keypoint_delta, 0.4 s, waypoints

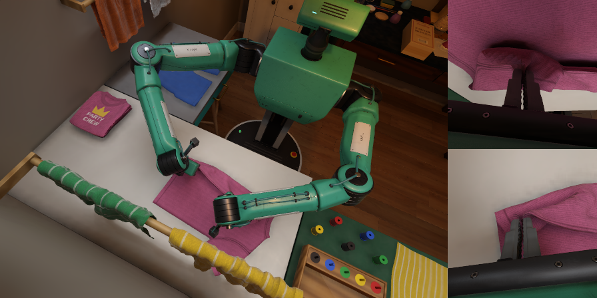R -58 844 402, 23 88 41, 88 0 -48, 4. L 138 830 223, 35 90 27, -61 0 79, 4. Base. Camera 1664, 8 87 49, 100 -9 0

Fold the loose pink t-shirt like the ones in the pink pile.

R496512495510494506502494511 L491522499512495503514495493
